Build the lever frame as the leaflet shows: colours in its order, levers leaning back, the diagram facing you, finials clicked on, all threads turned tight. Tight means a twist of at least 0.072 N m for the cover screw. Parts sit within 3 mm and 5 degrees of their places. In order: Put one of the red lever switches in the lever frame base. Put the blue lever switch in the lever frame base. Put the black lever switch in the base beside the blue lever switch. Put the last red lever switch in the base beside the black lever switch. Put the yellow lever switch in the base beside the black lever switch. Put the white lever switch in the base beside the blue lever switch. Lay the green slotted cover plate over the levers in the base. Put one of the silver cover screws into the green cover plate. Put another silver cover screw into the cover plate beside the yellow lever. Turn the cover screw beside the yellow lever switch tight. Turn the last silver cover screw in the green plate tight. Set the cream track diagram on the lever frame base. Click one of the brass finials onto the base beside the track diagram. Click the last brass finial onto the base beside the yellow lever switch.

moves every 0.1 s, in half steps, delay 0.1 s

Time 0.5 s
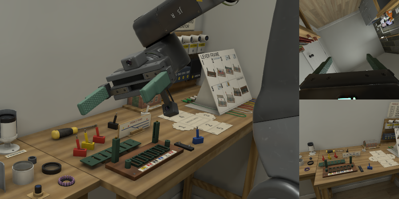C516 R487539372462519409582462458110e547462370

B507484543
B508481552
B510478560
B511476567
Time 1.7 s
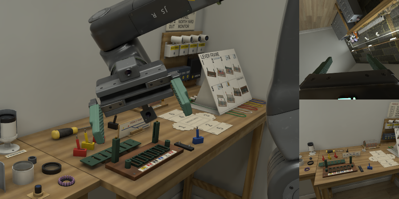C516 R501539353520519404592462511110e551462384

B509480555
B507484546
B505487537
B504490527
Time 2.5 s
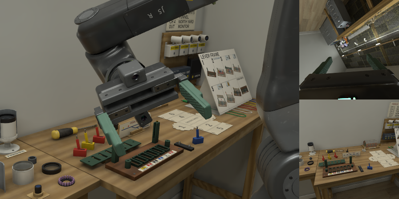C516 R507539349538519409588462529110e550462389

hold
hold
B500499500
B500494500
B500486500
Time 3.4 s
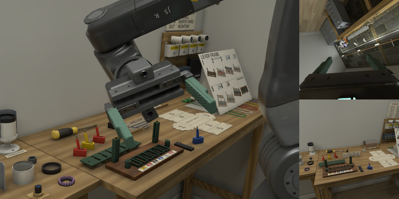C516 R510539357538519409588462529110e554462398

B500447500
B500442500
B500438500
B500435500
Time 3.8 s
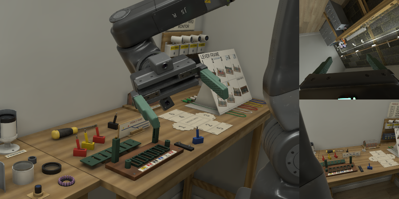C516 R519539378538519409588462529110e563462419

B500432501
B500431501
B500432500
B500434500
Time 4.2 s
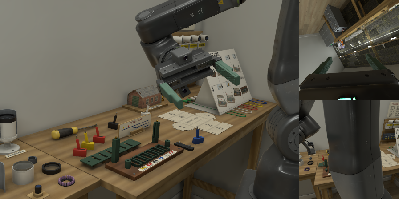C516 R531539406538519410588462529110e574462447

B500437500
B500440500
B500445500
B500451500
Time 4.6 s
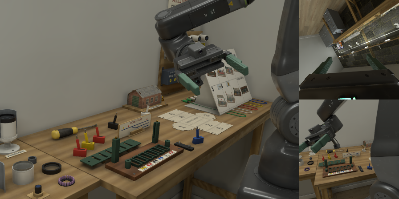C516 R542539432538519409588462529110e585462473

B500457500
B500465500
B500473500
B500482500
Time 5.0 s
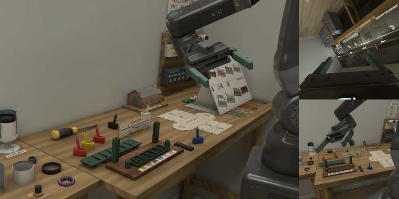C516 R550539450538518409588463529110e593462491

B500490500
hold
hold
hold
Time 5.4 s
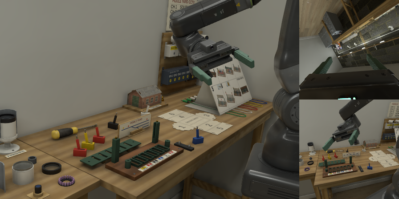C516 R552539455538519409588463529110e595462496

hold
hold
hold
R500508500e500508500
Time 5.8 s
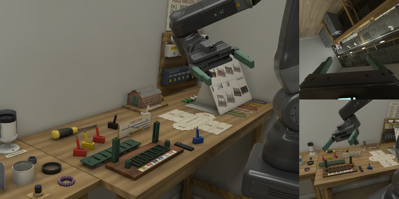C516 R552539455538519409588462529110e595462495

R500522500e500522500
R503534501e500536500
R503546501e496542500
R500552500e491544500
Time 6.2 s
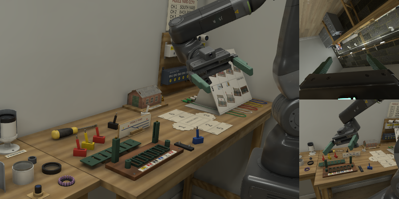C516 R552545455538519409588462529110e595466495

R500548500e494542501
R503540501e500540500
R503536501e503540501
R500538500e502540499
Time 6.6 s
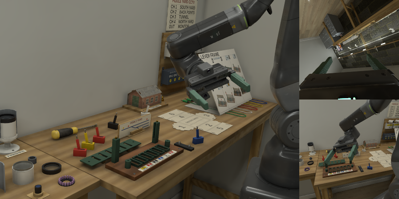C516 R552556455538519409588462529110e593475495

R500540500e500540500
R501540502e500540500
R503534501e504540500
R502524499e513536499
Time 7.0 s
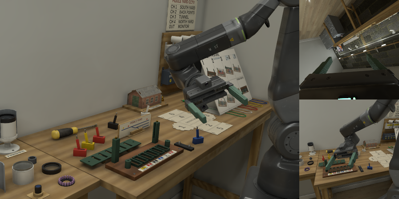C516 R552565455538519409588462529110e593484496

Re511520499
hold
hold
hold
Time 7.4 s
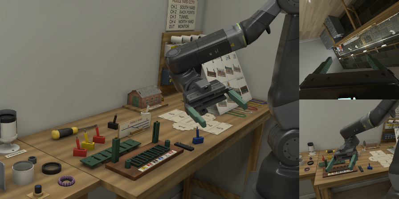C516 R552566454538519410588462529110e595489495

hold
R497500506502498508500
R491500512507498517500
R482498517510496526500
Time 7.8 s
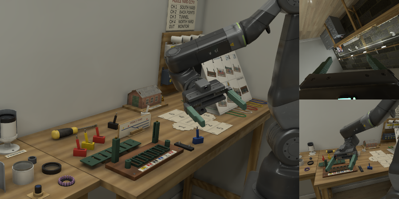C516 R551567455538521410589466530110e595489495

R478498521512494534500
R475498525514492538500
R473496526514490538500
R473494526514488538500
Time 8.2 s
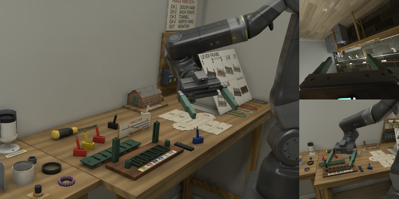C516 R546566460535539415594487532110e600488495

R472492529516488537500
R473490531516488537500
R472488532516488537500
R472486532518488536500
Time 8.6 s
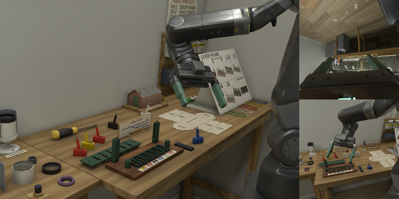C516 R539564467528558424591509541110e605488494

R473484533518486536500
R474484535518486536500
R475482537519486535500
R476478539519486535500
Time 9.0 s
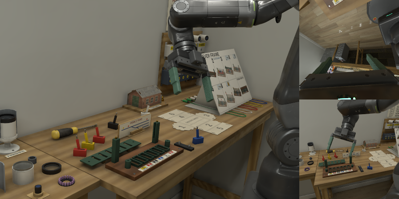C516 R533561474517574435581527552110e609488494

R476476539520484532500
R478476539522484531500
R481476540522484531500
R483474544524482530500
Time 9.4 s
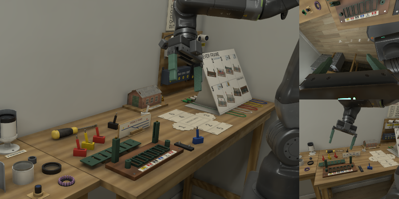C516 R528556483504586449566536566110e615487494

R484472545525482529500
R487472546525482529500
R489472547526480527460
R489472547527480524460
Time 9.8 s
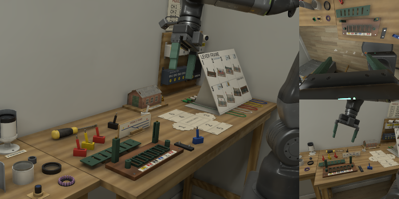C516 R525549493490593466547535581110e620488493

R489474547529480523460
R490476549531478519500
R489480550532478517460
R476496552533478514470
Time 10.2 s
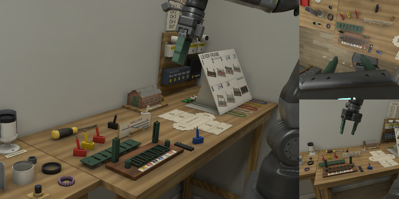C516 R522544504479597485527521594070e625488493

R463516552531480510500
R443546545523486508500
R427570538516490507500
R422582532508494507500
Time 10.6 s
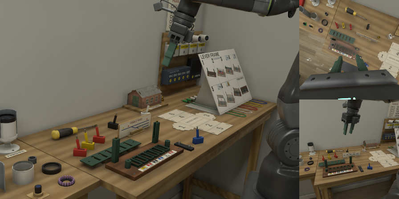C516 R512550515472596501513503599042e620488493

R422584525505498504500
R425584521502500504500
R426584520502500504500
R428582519501500506500
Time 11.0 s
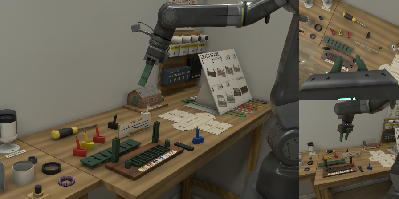C516 R495568520470595503511500599042e602488495

R429580516499500507500
R431580515
R432580517499502503500
R435576515
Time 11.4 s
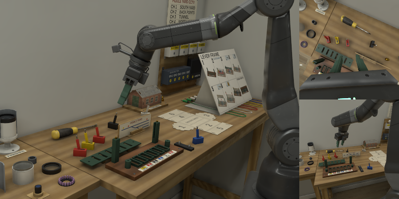C516 R479586524467594504510500599042e582492497

R443570513
R461556508
R481540503
R494522501
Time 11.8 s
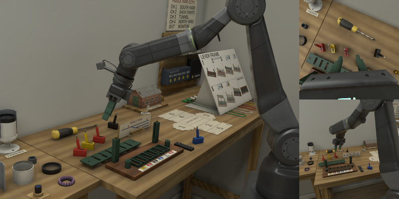C516 R468601527467594504511500599042e565499499

R497512499
R500504500
hold
hold
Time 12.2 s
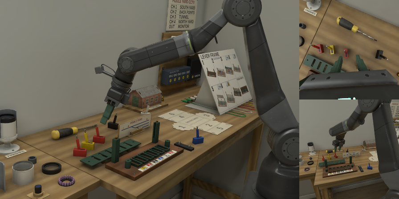C516 R467603527466594504511500599042e563500500

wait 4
R507496492500498500486
R511496483
R511498483
R507502487
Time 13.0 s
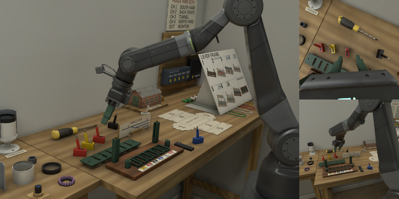C516 R468603525466594503510500599042e564500499

R503504494
R501504497
hold
hold
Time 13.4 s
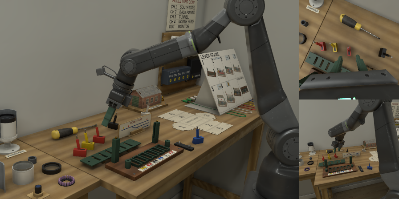C516 R469604523466594503510500599040e564500498

hold
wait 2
R496514500
R489532501
R485546501
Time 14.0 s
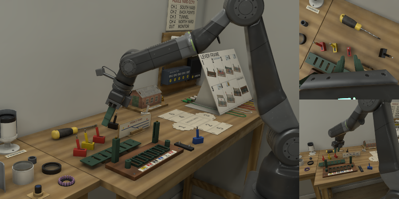C516 R468605523466594503510500599028e563500498

R483550502
R485544501
R489534501501498502500
R496522500
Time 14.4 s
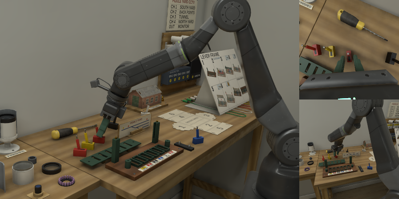C516 R464616524466594503510500599028e555505499

R498512501
R500504500
hold
R502498499500500500472
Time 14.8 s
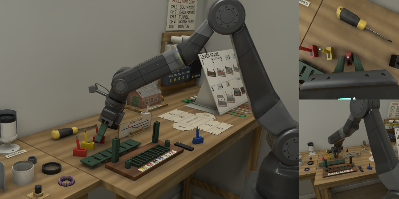C516 R463619524466594503509500600028e552507499

hold
hold
hold
R503498501
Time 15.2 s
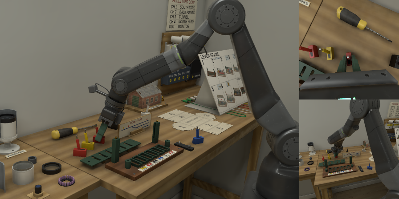C516 R463619524466594503509500600015e552507499

hold
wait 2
R504480500
R509460500500502500500
R515436499498510501500
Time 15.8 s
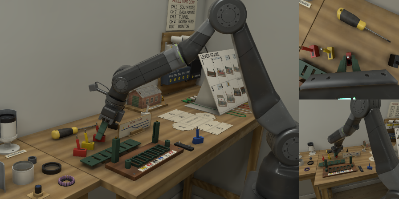C516 R464616524466594503509500600015e553506499

R523422496496518500500
R552430492495522498500
R579450486493524499500
R593470483494526501500
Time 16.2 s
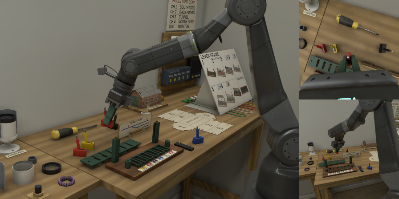C516 R472602522467594505523503597015e565499498

R598486483497524499500
R600496483499524498500
R600498483501524497500
R601500485504524498500
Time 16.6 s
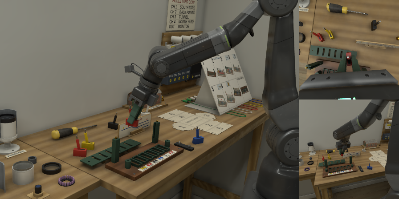C516 R494599518468594510541505591015e584492495

R599504484505524497500
R588514486505522497500
R569522489506516499500
R538530495504510500500
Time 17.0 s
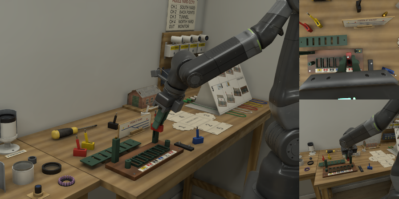C516 R514601515472594519556501583015e600488493

R513532499500504500500
R502524499
R500514500
hold
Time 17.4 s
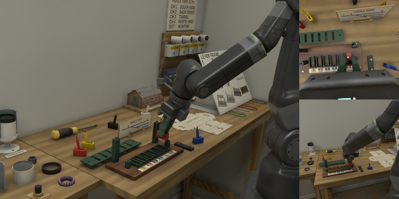C516 R517607515472594520558500581015e599488493

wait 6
R500500500
hold
hold
R500500500
R503502496
R502502492500498500500
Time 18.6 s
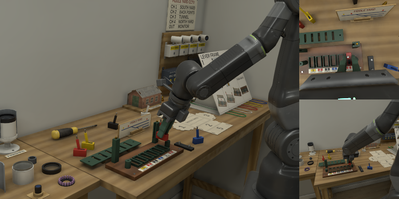C516 R517608515472594520558500581015e598489493

R504502491
R504504491
R503508494
R503510496
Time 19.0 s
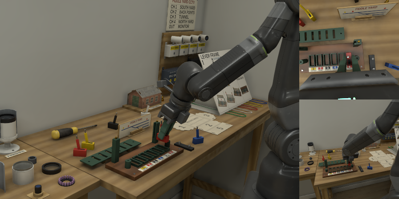C516 R517608513472594520558500582015e598489492

R503510496
R502510499
R500510500
R500510500
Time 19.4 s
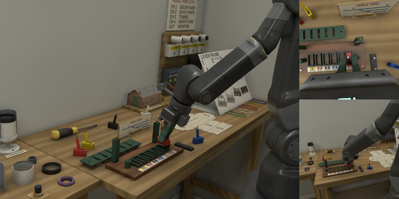C516 R518611512472594520558500582015e596489492

R502510499
R502512499
R500512500
R501510502
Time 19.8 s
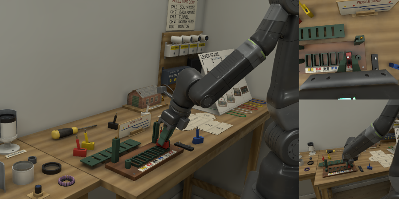C516 R518613512472594520558500582015e594489492

R500510500
R500510500
R500506500
hold
